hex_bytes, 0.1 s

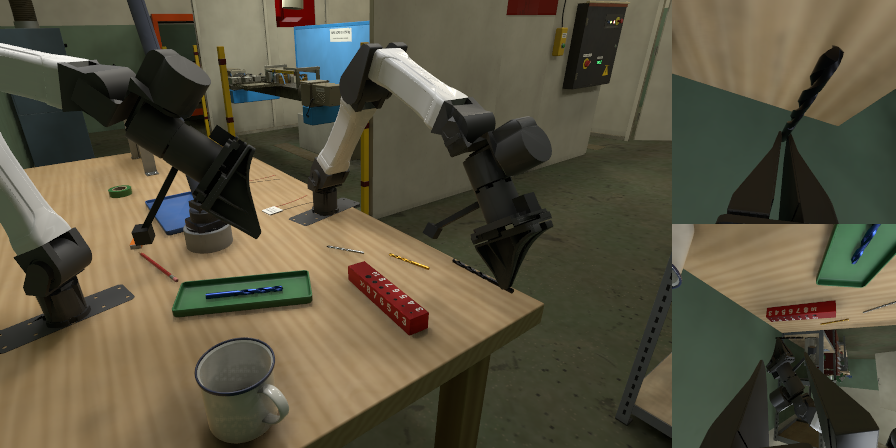R -126 239 526, 77 63 6, -26 23 94, 42. L 252 354 554, 29 80 -52, 79 10 60, 7. Camera 1230, -1 41 91, 100 3 0

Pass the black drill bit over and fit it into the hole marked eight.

80080080080080080070A8587B77D984684C759FFF
